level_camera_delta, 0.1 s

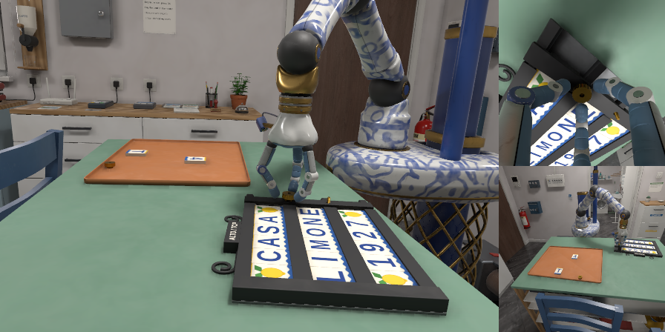R 85 218 699, 0 100 1, 99 0 14, 34, tips 0 -25 146, 22 13 146, -22 12 146. Base. Camera 259, 1 24 97, 100 -4 0

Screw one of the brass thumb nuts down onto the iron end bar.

R500500500499456500491t500505498i493496497m507496497 B500500500
